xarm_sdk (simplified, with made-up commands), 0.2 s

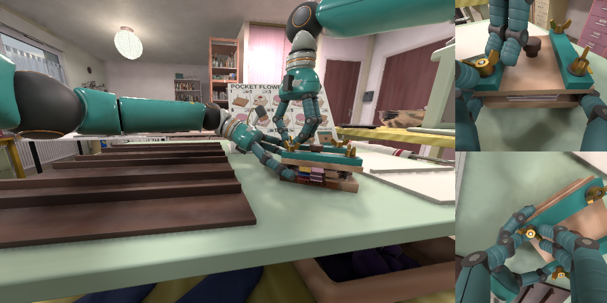R 566 -115 877, 0 1 -100, -77 -63 -1, 20, tips 0 -19 145, 12 18 146, -12 18 147. L 528 -104 823, -31 -85 -43, -93 37 -6, 117, tips 0 68 146, 12 -67 146, -12 -65 148. Base. Camera 184 9 925, 97 9 -23, 9 -100 0
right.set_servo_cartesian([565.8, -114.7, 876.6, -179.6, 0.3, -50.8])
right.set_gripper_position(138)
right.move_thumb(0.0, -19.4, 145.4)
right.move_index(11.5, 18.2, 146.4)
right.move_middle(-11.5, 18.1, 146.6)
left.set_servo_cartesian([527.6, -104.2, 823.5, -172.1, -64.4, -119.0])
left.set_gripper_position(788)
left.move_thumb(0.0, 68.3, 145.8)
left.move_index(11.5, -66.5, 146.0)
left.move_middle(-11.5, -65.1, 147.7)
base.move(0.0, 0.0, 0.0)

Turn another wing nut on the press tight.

right.set_servo_cartesian([566.0, -114.6, 876.4, -179.5, 0.3, -50.9])
right.set_gripper_position(139)
right.move_thumb(0.0, -20.0, 145.4)
right.move_index(11.5, 18.1, 146.4)
right.move_middle(-11.5, 18.2, 146.6)
left.set_servo_cartesian([527.7, -104.2, 820.2, -170.5, -64.2, -120.4])
left.set_gripper_position(690)
left.move_thumb(0.0, 36.2, 148.8)
left.move_index(11.5, -53.8, 148.7)
left.move_middle(-11.5, -30.1, 149.8)
base.move(0.0, -0.1, 0.0)
